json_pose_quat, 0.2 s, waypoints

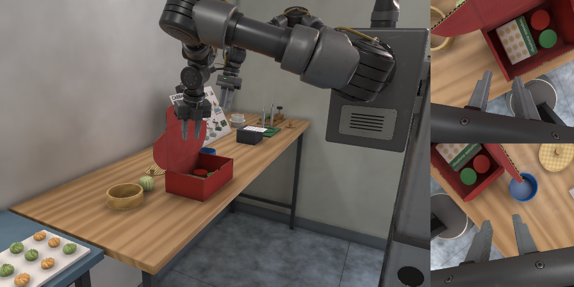R 609 -219 279, 10 18 -98, 90 -44 1, 31. L 570 109 236, 19 -15 -97, -64 -77 -1, 30. Base. Camera 8 998 549, 44 -84 -31, -88 -47 2
{"right": {"position": [0.609, -0.219, 0.279], "rotation": [0.049, -0.845, -0.525, -0.091], "gripper": 0.031}, "left": {"position": [0.570, 0.109, 0.236], "rotation": [0.037, 0.934, -0.336, 0.114], "gripper": 0.030}, "base": [0.000, 0.000, 0.000]}

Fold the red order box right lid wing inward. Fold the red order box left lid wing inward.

{"right": {"position": [0.635, -0.204, 0.277], "rotation": [0.053, -0.797, -0.595, -0.082]}, "left": {"position": [0.574, 0.137, 0.268], "rotation": [0.047, 0.878, -0.467, 0.094]}}
